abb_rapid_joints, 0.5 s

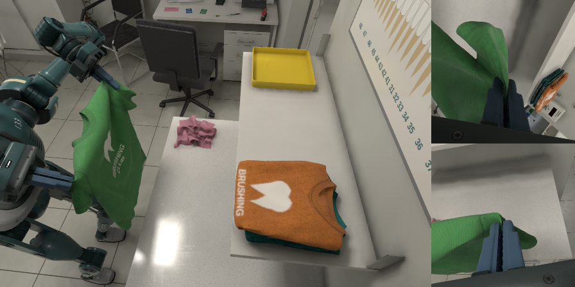R joints 123 52 -68 124 -96 96 -116, 416 -177 1314, 81 10 -58, 13 -99 0, 3. L joints 120 50 -66 118 -89 91 -26, 422 150 1315, 72 -25 -65, 67 -1 74, 3. Torso joints 405. Base. Camera 761 -440 1813, -4 62 -78, 100 6 0
T_ROB_R: MoveAbsJ [122.8,52.5,-67.6,123.7,-96.1,95.8,-116.2], vmax, fine, tool0;
T_ROB_R: g_MoveTo 2.9;
T_ROB_L: MoveAbsJ [120.2,50.3,-65.8,117.5,-89.0,91.1,-25.5], vmax, fine, tool0;
T_ROB_L: g_MoveTo 2.8;
Set_torso [405.3];
Set_base [0.0,0.0,0.0];

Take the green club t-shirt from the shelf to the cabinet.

T_ROB_R: MoveAbsJ [117.0,55.0,-69.9,129.7,-97.5,94.0,-113.0], vmax, fine, tool0;
T_ROB_R: g_MoveTo 3.4;
T_ROB_L: MoveAbsJ [114.1,53.6,-67.6,124.0,-90.8,88.1,-22.7], vmax, fine, tool0;
T_ROB_L: g_MoveTo 4.1;
